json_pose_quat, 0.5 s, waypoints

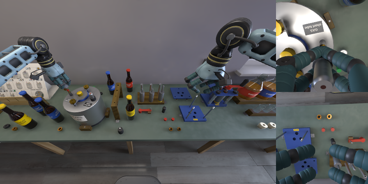R 436 -260 1072, 0 0 -100, 2 100 0, 16, tips 18 -16 109, 19 17 109, -19 16 109, -19 -16 109. L 561 424 998, 3 -1 -100, 45 89 0, 0, tips 19 2 129, 19 -4 129, -19 -9 130, -19 10 131. Base. Head 0 45. Camera 136 1 1369, 70 0 -71, 0 -100 0
{"right": {"position": [0.436, -0.260, 1.072], "rotation": [0.001, -0.012, -1.000, -0.002], "gripper": 0.016, "thumb": [0.018, -0.016, 0.109], "index": [0.019, 0.017, 0.109], "middle": [-0.019, 0.016, 0.109], "ring": [-0.019, -0.016, 0.109]}, "left": {"position": [0.561, 0.424, 0.998], "rotation": [0.017, 0.232, 0.973, -0.002], "gripper": 0.000, "thumb": [0.019, 0.002, 0.129], "index": [0.019, -0.004, 0.129], "middle": [-0.019, -0.009, 0.130], "ring": [-0.019, 0.010, 0.131]}, "base": [0.000, 0.000, 0.000], "head": [-0.001, 0.786]}

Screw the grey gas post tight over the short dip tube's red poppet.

{"right": {"gripper": 0.017, "ring": [-0.019, -0.016, 0.108]}, "left": {"position": [0.562, 0.424, 0.986], "rotation": [0.018, 0.227, 0.974, 0.001], "thumb": [0.018, -0.006, 0.125], "index": [0.019, 0.011, 0.121], "middle": [-0.019, 0.008, 0.121], "ring": [-0.019, -0.008, 0.121]}}
